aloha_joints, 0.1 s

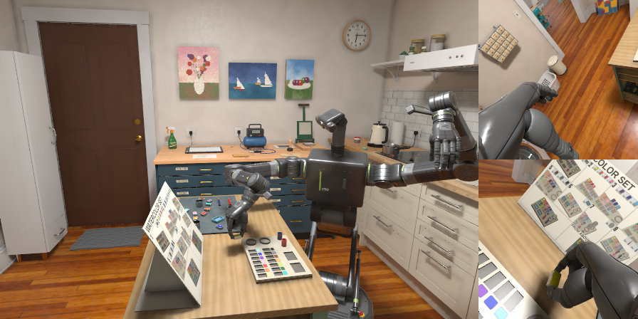R joints 96 53 -78 101 48 -89 85, 608 -318 78, 12 3 -99, 77 -63 7, 15, tips 15 26 124, 15 65 126, 7 45 63, -10 43 56, -22 42 51. L joints 139 61 -65 95 93 -115 36, 414 342 398, 0 0 -100, -100 0 0, 96, tips 15 12 123, 21 -106 124, 4 -106 125, -13 -107 122, -28 -104 102. Torso joints 166. Base. Camera 1556 90 632, -90 -38 -23, -39 92 0
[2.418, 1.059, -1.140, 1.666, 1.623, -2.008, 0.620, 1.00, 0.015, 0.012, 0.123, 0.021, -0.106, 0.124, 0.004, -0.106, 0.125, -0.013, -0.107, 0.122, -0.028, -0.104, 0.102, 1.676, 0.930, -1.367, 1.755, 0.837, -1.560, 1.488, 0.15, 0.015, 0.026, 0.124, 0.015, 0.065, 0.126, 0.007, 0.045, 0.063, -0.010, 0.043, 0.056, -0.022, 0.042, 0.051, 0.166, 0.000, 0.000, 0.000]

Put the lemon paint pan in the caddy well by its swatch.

[2.419, 1.059, -1.139, 1.664, 1.624, -2.009, 0.620, 1.00, 0.015, 0.012, 0.123, 0.021, -0.106, 0.124, 0.004, -0.106, 0.125, -0.013, -0.107, 0.122, -0.028, -0.104, 0.102, 1.693, 0.714, -1.384, 1.573, 0.786, -1.632, 1.591, 0.00, 0.016, 0.036, 0.122, 0.017, 0.055, 0.123, 0.007, 0.045, 0.063, -0.011, 0.043, 0.056, -0.022, 0.042, 0.051, 0.166, 0.000, 0.000, 0.000]
